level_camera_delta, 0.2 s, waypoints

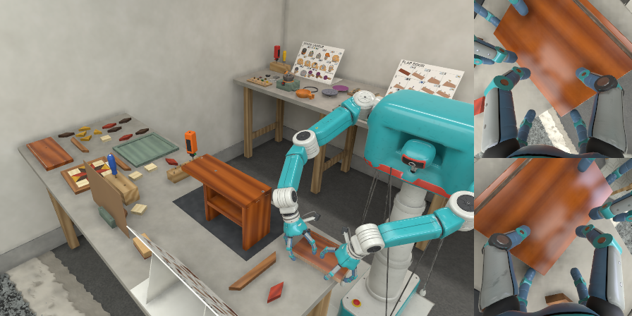R 222 937 880, 31 91 -27, -67 1 -74, 92, tips 0 -53 123, 52 0 123, 0 52 123, -52 0 123. L 320 935 791, -30 91 27, 67 0 74, 91, tips 0 53 123, 52 0 123, 0 -52 123, -52 0 123. Base. Camera 967, -1 52 85, 100 2 0

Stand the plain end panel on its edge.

R506501495500500500501t500500500i500500500m500500500r499500500 L493500506500500500501t500500500i500500500m500500500r499500500 B500500500
